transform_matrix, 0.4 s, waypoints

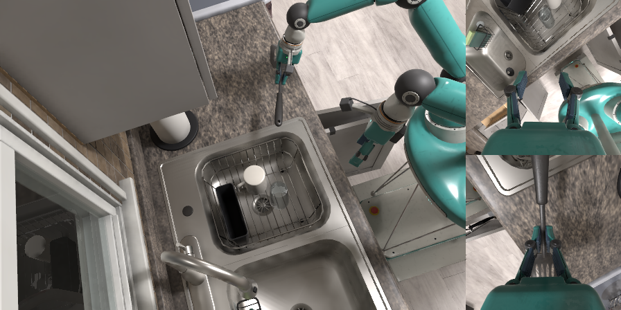R 551 -408 124, 29 11 -95, 90 -36 23, 8. L 480 -24 275, 32 2 -95, -66 -71 -24, 60. Camera 788 309 1138, -1 -45 -89, -95 28 -13
right matrix: 0.316 0.904 0.289 0.551 0.928 -0.358 0.105 -0.408 0.198 0.234 -0.952 0.124; gripper: 0.008
left matrix: 0.680 -0.657 0.325 0.480 -0.700 -0.714 0.021 -0.024 0.218 -0.242 -0.946 0.275; gripper: 0.060

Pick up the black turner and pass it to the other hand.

right matrix: 0.215 0.875 0.434 0.549 0.953 -0.285 0.101 -0.348 0.212 0.392 -0.895 0.156; gripper: 0.000
left matrix: 0.323 -0.825 0.464 0.503 -0.916 -0.396 -0.067 -0.064 0.239 -0.403 -0.883 0.261
